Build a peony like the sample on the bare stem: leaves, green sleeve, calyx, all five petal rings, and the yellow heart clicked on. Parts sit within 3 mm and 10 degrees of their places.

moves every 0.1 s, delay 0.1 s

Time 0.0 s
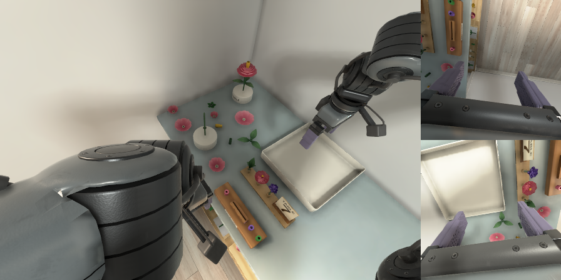C556 R575614328500600500416500446094e626522277 L484602270500600500416500446094e442497212

hold
R500499500 L500499500
R500496500e500496500 L500496500e500496500
R500492500e500491500 L500492500e500491500
R500488500e500487500 L500488501e500487501
R500484500e500484500 L500484500e500484501
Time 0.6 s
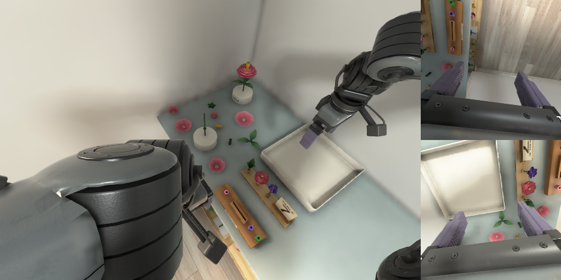C556 R577610326500600500415500447094e627519274 L486598269500600500415500447094e443494211

R500480500e500481500 L500481500e500481500
R500478500e500479499 L500478500e500479499
R500475500e499478498 L500474500e500478497
R500476500e499478499 L500475500e500479497
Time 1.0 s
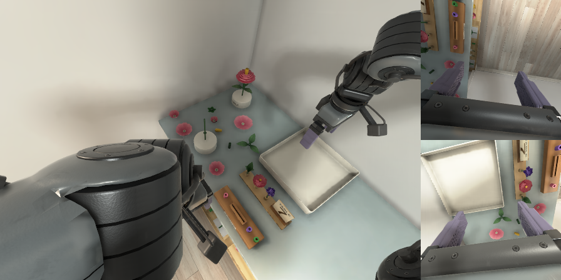C556 R576613328500600500415500447094e626522277 L484601271500600500415500447094e441497213

R500479500e500480500 L500479500e500480499
R500481500e500481500 L500481500e500480501
R500480500e500480500 L500481500e500480501
R500479500e500480500 L500480500e500480500
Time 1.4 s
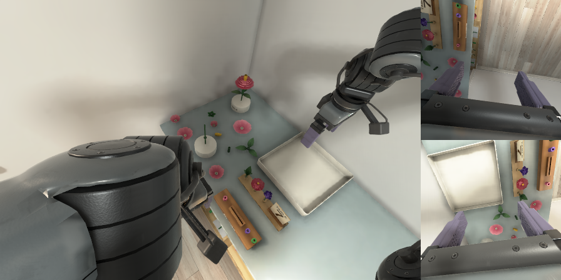C556 R575611330500600500415500447094e625521278 L483599272500600500415500447094e440496213

R500481500e500481500 L500481500e500480500
R500482500e500481501 L500481500e500481501
R500481500e500480500 L500480500e500480500
R500480500e500480500 L500480500e500480500
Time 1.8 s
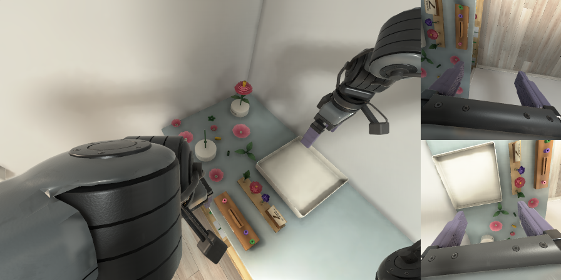C556 R579611328500600500416500447094e629521276 L488599270500600500415500447094e445496211

R500481500e500480500 L500481500e500480501
R500480500e500480500 L500480500e500480500
R500480500e500480500 L500480500e500480500
R500480500e500480500 L500481500e500480500
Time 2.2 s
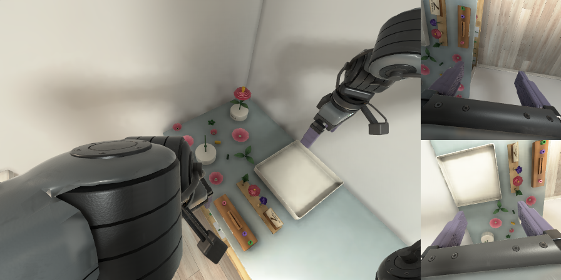C556 R577612327500600500416500446094e628522275 L486600269500600500415500447094e443497210

R500480500e500480500 L500480500e500480500
R500480500e500480500 L500480500e500480500
R500480500e500480500 L500479500e500480500
R500481500e500480500 L500481500e500480501
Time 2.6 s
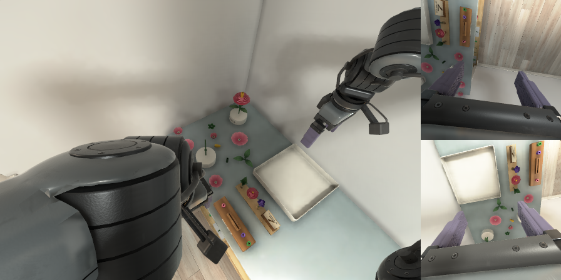C556 R578611330500600500416500446094e628521279 L487599272500600500416500446094e444496213

R500480500e500480500 L500481500e500480500
R500480500e500481500 L500480500e500480500
R500480500e500481500 L500480500e500480500
R500481500e500481500 L500481500e500480501
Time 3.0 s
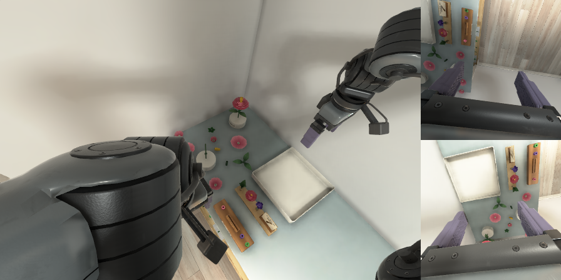C556 R579614332500600500416500446094e629524280 L487602274500600500416500447094e445498215

R500481500e500480500 L500481500e500480500
R500481500e500480500 L500480500e500480500
R500480500e500480500 L500480500e500480500
R500480500e500480500 L500480500e500480500
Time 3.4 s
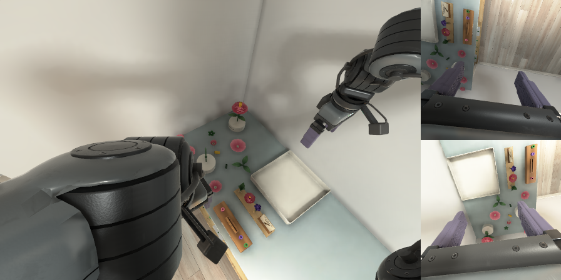C556 R579612323500600500416500447094e629522272 L487600266500600500415500447094e445497207

R500480500e500480500 L500480500e500480500
R500482500e500481501 L500482500e500481502
R500486500e501483502 L500486500e500482504
R500491500e501488502 L500491500e500487503
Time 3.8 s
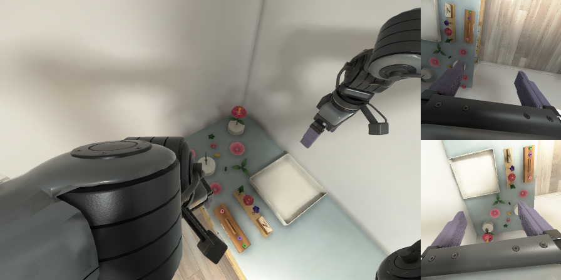C556 R581615325500600500415500447094e631525273 L489603268500600500415500447094e446499209

R500494500e500494500 L500495500e500493501
hold
hold
hold
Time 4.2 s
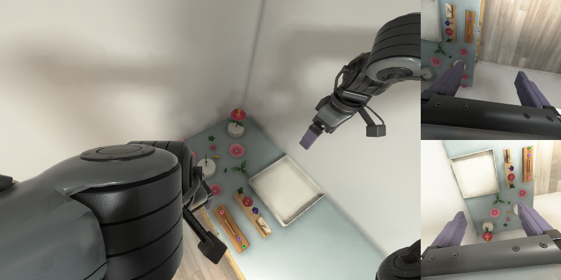C556 R579611330500600500416500446094e629520279 L487600273500600500415500447094e445495215

hold
B499499503
L500499500 B498496510
B496491519
B493487529
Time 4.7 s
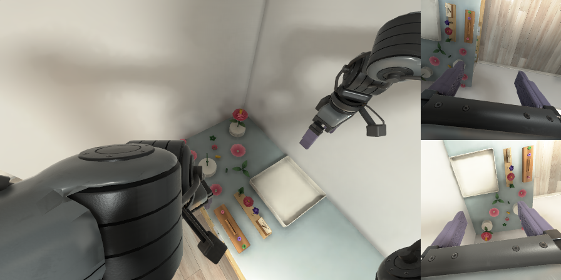C556 R578611331500600500416500446094e629520279 L487599272500600500416500446094e445495214

B491484538
B490481546
B488477553
B487474559
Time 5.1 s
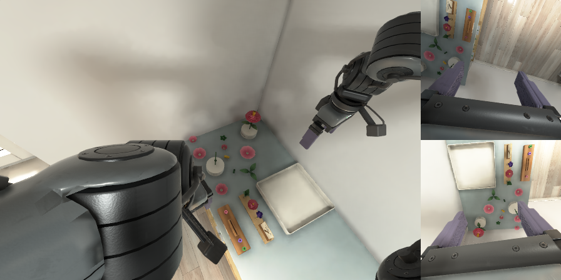C556 R578612329500600500417500445094e629521277 L487600270500600500416500445094e445496212

B486471565
B485469570
B484468574
B484466577
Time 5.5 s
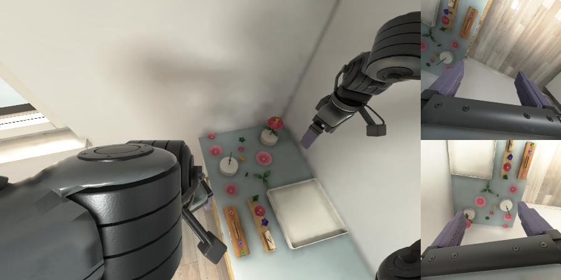C556 R569615330500600500417500444094e621524278 L479603269500600500417500444094e437499212

R500500500 B484465579
B483465580
B483466579
B484466578
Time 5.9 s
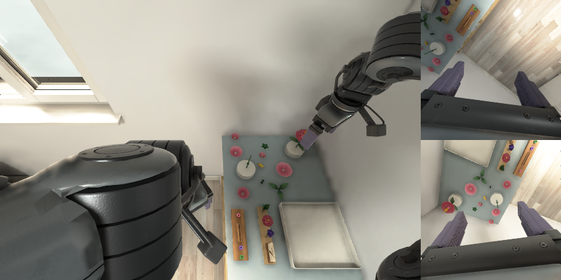C557 R573615327500600500417500444094e625524274 L483603267500600500417500444094e440498210

B484467575
B485468572
B486471567
B487473561
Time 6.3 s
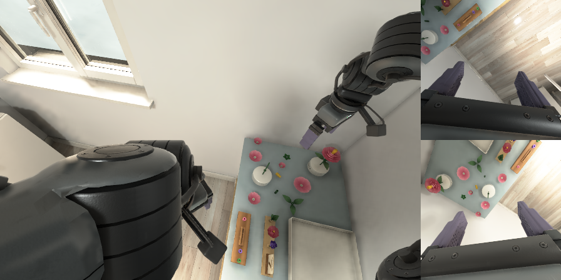C557 R575612324500600500417500444094e626520272 L485600264500600500417500445094e442495207

B488476555
B489479548
B491483540
B493487532
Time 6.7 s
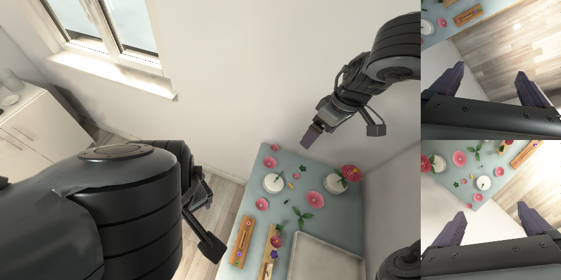C556 R580612328500600500416500445094e631521276 L489600269500600500416500445094e446496212

B495491523
B496495514
hold
hold
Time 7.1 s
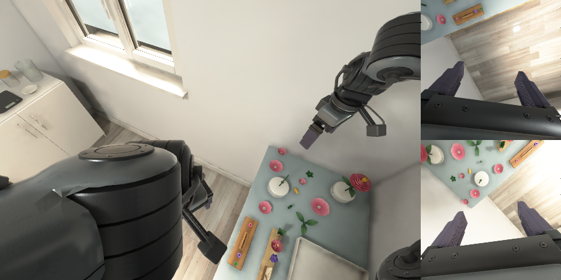C557 R578613328500600500415500447094e628522277 L486601270500600500415500447094e444497213

hold
hold
R503510497
R508522494
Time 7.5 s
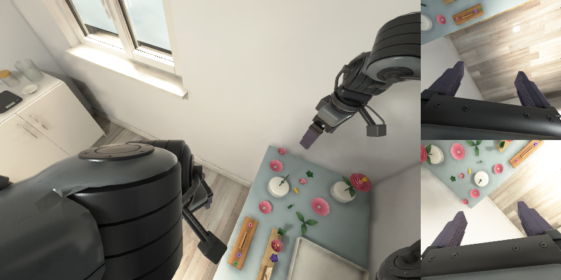C557 R578614328500600500415500447094e628522276 L486601271500600500415500447094e444497213

R512535490
R516544488
R517548487
R517549487e507514502
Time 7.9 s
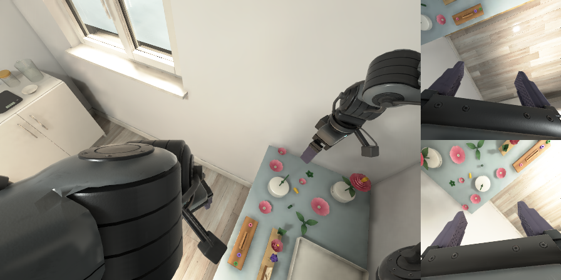C557 R584631323500600500415500447094e633529277 L486601271500600500415500447094e444497213

R517549486e504512504
R518548486
R518548487
R517549487
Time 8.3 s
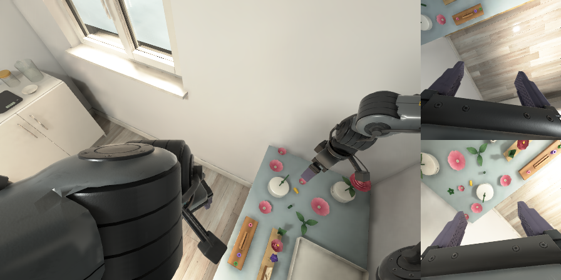C557 R592653317500600500415500447094e636536279 L486601271500600500415500447094e444497213

R517549487
R517548487
R518548486
R517548487
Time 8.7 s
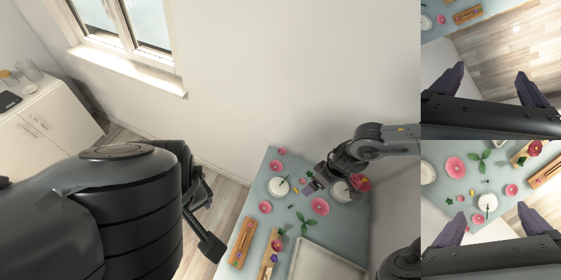C557 R600675311500600500415500447094e638546283 L486601271500600500415500447094e444497213

R517548487500502500500
R517548487500504500500
R518548487501508500500
R517548487501511500500
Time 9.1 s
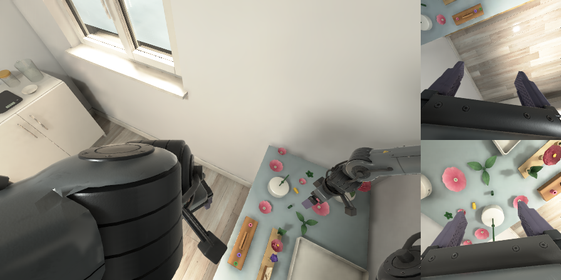C557 R607696305500600500413499451094e639559286 L486601271500600500415500447094e444497213

R517548486500512500500
R517549487500513500500
R517549487500513500500
R517548486500513500500
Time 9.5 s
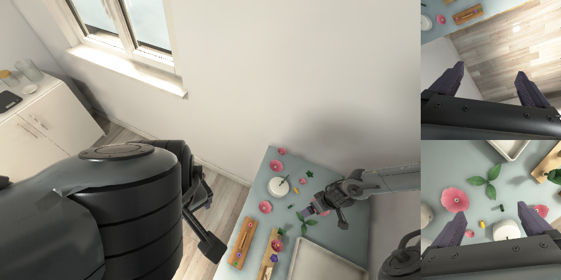C557 R615718299500600500405499468094e639575287 L486601271500600500415500447094e444497213

R517548487500513500500
R516547488500513499500
R510538492501513499500
R504527496501512500500
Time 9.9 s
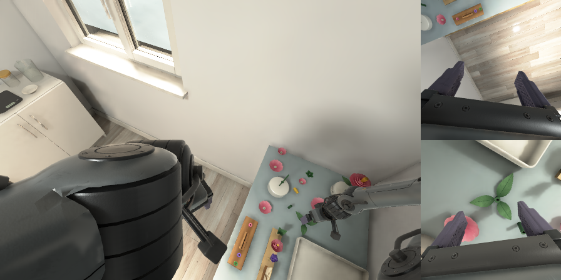C557 R622739294500600499401500488094e637594284 L486601271500600500415500447094e444497213

R501514500500507500500
hold
hold
hold
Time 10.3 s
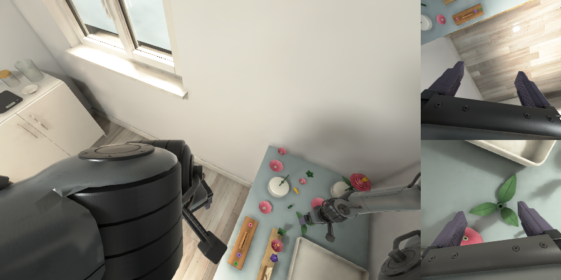C557 R623745293500600500400500497094e635601282 L486601271500600500415500447094e444497213

R500500500
Re503501494
Re505503490
Re506504487
Re506504486
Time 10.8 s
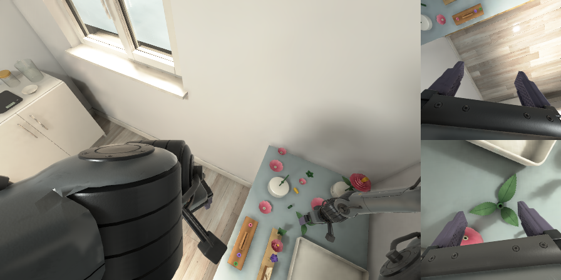C557 R623745293500600500400500497094e636602280 L486602271500600500415500447094e444497213

Re506505485
Re505506484
Re505507482
Re505508480
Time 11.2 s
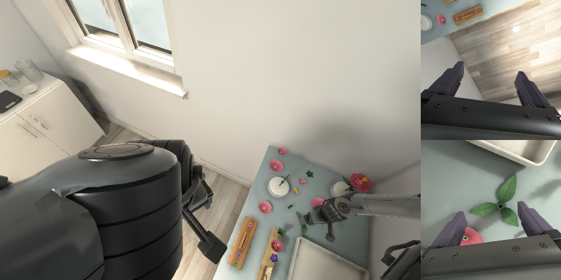C557 R621746293500600500400500496094e637605274 L484602270500600500415500447094e442498212

Re504509479
R499500501e503511477
Re502513475
Re500514473
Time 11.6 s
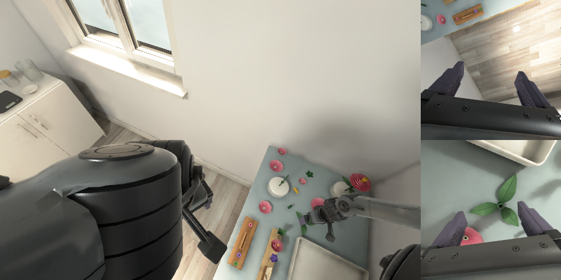C557 R623745294500600500400500496094e641608264 L486602271500600500415500447094e444497213

Re498515472
Re496517471
Re493518471
Re491519472
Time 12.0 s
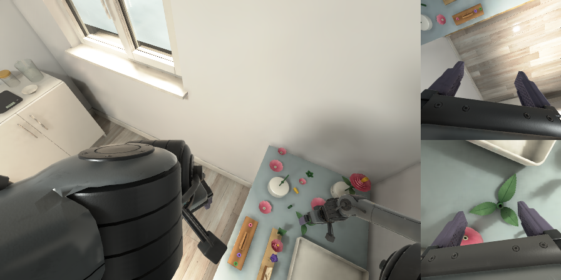C557 R623745294500600500400500496094e640615252 L486602271500600500415500447094e444497213

Re488520472
Re485521473
Re482521475
Re480522477
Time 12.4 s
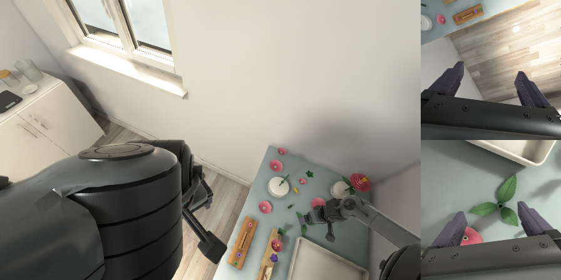C557 R623745294500600500400500496094e635623240 L486601271500600500415500447094e444497213

Re478522478
Re475521481
Re473520483
Re472520485
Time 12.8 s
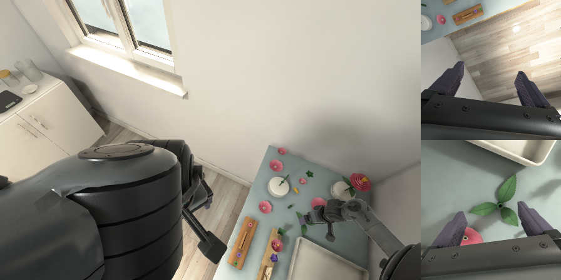C557 R621746293500600500400500496094e623634230 L484602270500600500415500447094e442498212

Re475518489
R501500500
hold
hold
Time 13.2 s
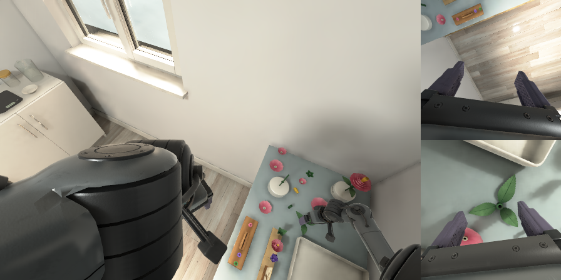C557 R620746293500600500400500496094e614641226 L484603270500600500415500447094e442498212

hold
R500506499500501500500
R500511500
R499512500
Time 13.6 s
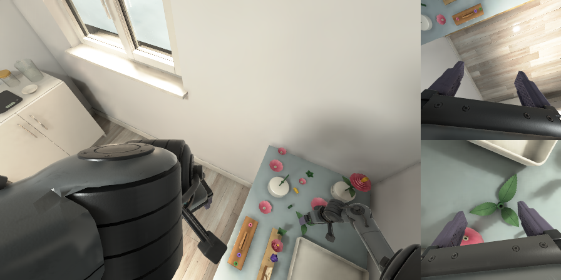C557 R621747293500600500400500497094e614641226 L484602270500600500415500447094e442498212

R500510500
R500508500
R500506501
R500504501
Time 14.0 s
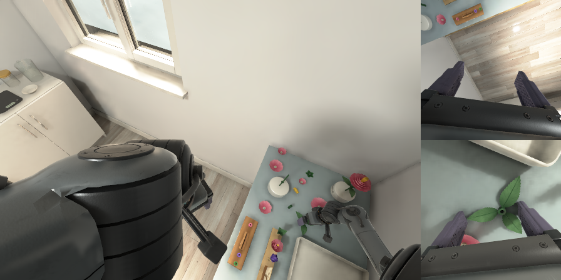C557 R621751293500600500400500497094e613642228 L484602270500600500415500447094e442498212

hold
hold
R500499500501500500497
hold
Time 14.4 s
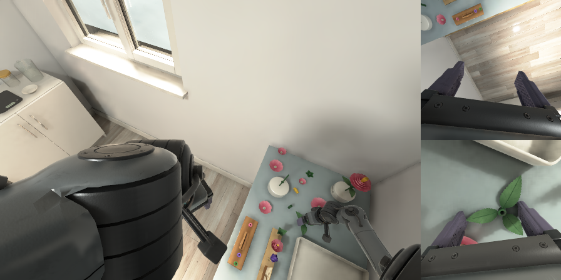C557 R621752294500600500400500497094e613642229 L484602270500600500415500447094e442498212

R500500499
R500500500500500500496
hold
R500500499500500500497
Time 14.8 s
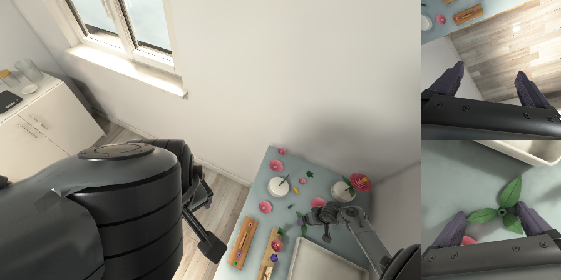C557 R621752294500600501400500497090e613642228 L484602270500600500415500447094e442498212

hold
R500500500500500500497
hold
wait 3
R500495500
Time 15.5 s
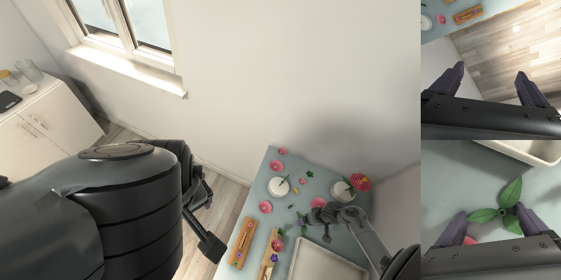C557 R621752293500600501400500497087e613642228 L484602270500600500415500447094e442498212

R500490500500501500500
R500490500500508500500
R499493501499515500500
R499495501499518500500
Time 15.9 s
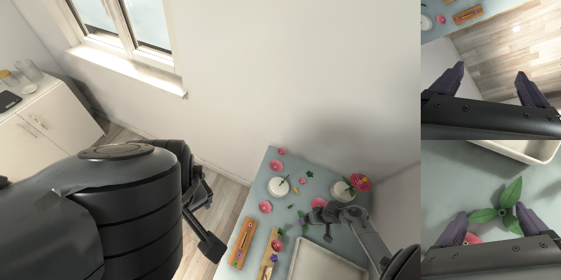C557 R621749293500600501400500502087e612642226 L484602270500600500415500447094e442498212

R499496502500518500500
R500496500500518500500
R499495501500519500500
R499495502500519500500
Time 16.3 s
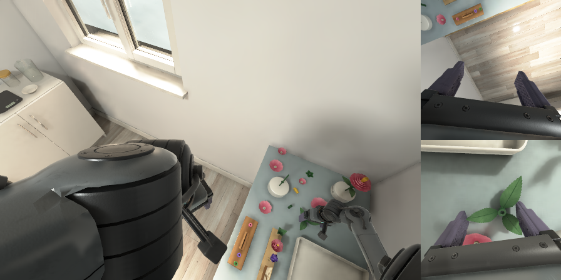C557 R620747294500600500404500529087e608644225 L484602270500600500415500447094e442498212

R499496501500519500500
R500496501500519500500
R499495501500518500500
R499495502500518500500
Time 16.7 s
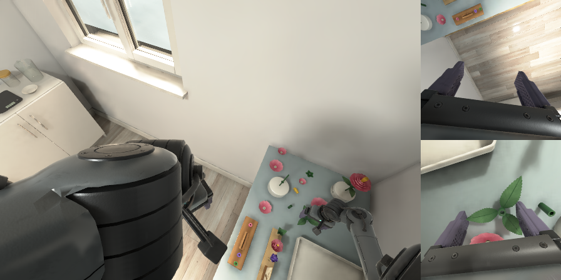C557 R620745294500600500417500556087e602647224 L484602270500600500415500447094e442498212

R499496502500519500500
R498496502500519500500
R498496502500518499500
R499496502500519499500
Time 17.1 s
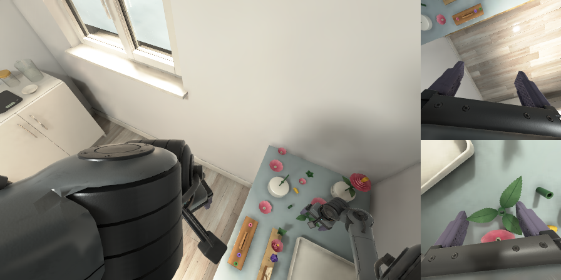C557 R620743295499600500437500578087e595650224 L484602270500600500415500447094e442498212

R499496502500519500500
R498496503500518500500
R498495503500517500500
R498494503500511500500
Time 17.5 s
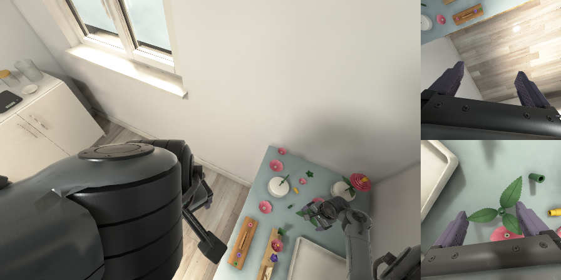C557 R619741296500600500462500592087e588652224 L484602270500600500415500447094e442498212

R496491505500504500500
R491479514
R486467523500500500500
R482461528
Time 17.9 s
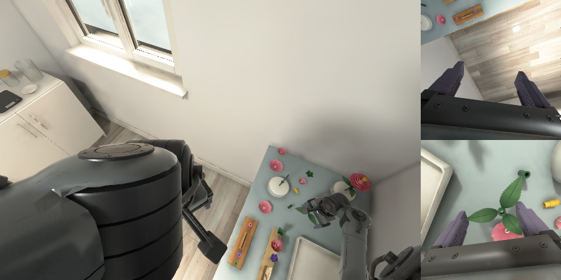C557 R617735299500600500471500596087e583654227 L484603270500600500415500447094e442498212

R481458528
R481457528
R481457529
R480457530
